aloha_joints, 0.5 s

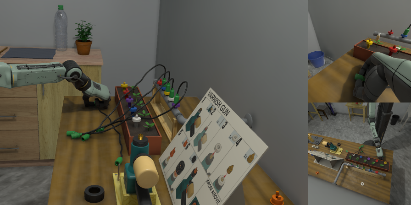R joints -83 4 86 15 -47 17, 67 559 -2, -41 17 -90, 37 93 0, 5, tips 23 38 129, 24 72 131, 8 52 89, -13 49 80. Torso joints 726. Base. Camera 1332 -272 564, -69 64 -33, 66 74 7
[-1.443, 0.063, 1.496, 0.264, -0.818, 0.305, 0.05, 0.023, 0.038, 0.129, 0.024, 0.072, 0.131, 0.008, 0.052, 0.089, -0.013, 0.049, 0.080, 0.726, 0.000, 0.000, 0.000]

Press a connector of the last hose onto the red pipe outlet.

[-1.443, 0.062, 1.494, 0.264, -0.816, 0.304, 0.00, 0.023, 0.044, 0.125, 0.025, 0.064, 0.127, 0.008, 0.052, 0.084, -0.013, 0.049, 0.075, 0.726, 0.000, 0.000, 0.000]
